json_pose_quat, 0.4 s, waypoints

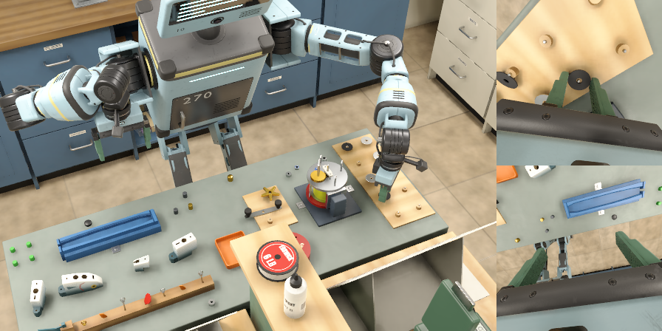R 374 -332 288, 0 -1 -100, -1 -100 1, 110. L 577 352 22, 0 0 -100, 64 -77 0, 35. Base. Camera 1603 -481 1424, -65 26 -71, 39 92 -2
{"right": {"position": [0.374, -0.332, 0.288], "rotation": [0.007, 1.000, -0.004, 0.000], "gripper": 0.110}, "left": {"position": [0.577, 0.352, 0.022], "rotation": [0.001, -0.940, -0.342, 0.001], "gripper": 0.035}, "base": [0.000, 0.000, 0.000]}

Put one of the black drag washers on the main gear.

{"left": {"position": [0.576, 0.351, 0.036], "rotation": [0.001, -0.935, -0.354, 0.001], "gripper": 0.025}}
